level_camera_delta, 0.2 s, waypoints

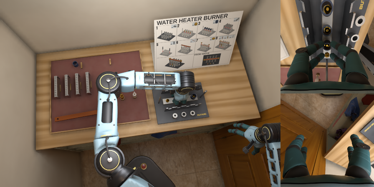R 462 942 88, 0 100 0, -68 0 73, 112, tips 19 -66 131, 19 66 131, -19 66 131, -19 -66 131. L 185 1000 296, 0 100 0, 14 0 -99, 13, tips 19 15 131, 19 -15 131, -19 -15 131, -19 15 131. Base. Camera 1077, 0 95 30, 100 0 0

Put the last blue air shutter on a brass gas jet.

R500500500500500500500 L500498500500500500501t500499499i500500500m500500500r500500500 B500500500
